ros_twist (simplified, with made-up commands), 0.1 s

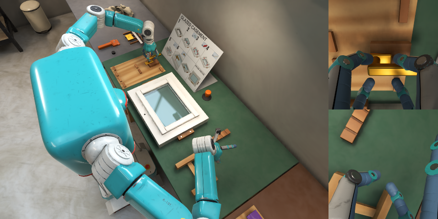R 442 -348 119, 47 -7 -88, -19 -98 -2, 16, tips 0 -14 123, 90 0 114, 0 15 123, -95 0 110. L 467 422 64, 1 -1 -100, 67 74 0, 44, tips 0 29 123, 29 0 123, 0 -29 123, -28 0 123. Base. Camera 92 -493 967, 25 47 -85, 89 -46 1

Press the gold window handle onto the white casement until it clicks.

right_twist: {linear: {x: 0.000, y: 0.000, z: 0.000}, angular: {x: 0.00, y: 0.00, z: 0.00}}
right_gripper: {position: 0.015}
right_thumb: {thumb_x: 0.000, thumb_y: 0.000, thumb_z: 0.000}
right_index: {index_x: 0.000, index_y: 0.000, index_z: 0.000}
right_middle: {middle_x: 0.000, middle_y: 0.000, middle_z: 0.000}
right_ring: {ring_x: 0.000, ring_y: 0.000, ring_z: 0.000}
left_twist: {linear: {x: -0.005, y: 0.000, z: -0.002}, angular: {x: 0.00, y: 0.00, z: 0.00}}
left_gripper: {position: 0.045}
left_thumb: {thumb_x: 0.000, thumb_y: 0.000, thumb_z: 0.000}
left_index: {index_x: 0.000, index_y: 0.000, index_z: 0.000}
left_middle: {middle_x: 0.000, middle_y: 0.000, middle_z: 0.000}
left_ring: {ring_x: 0.000, ring_y: 0.000, ring_z: 0.000}
cmd_vel: {linear: {x: 0.000, y: 0.000}, angular: {z: 0.00}}
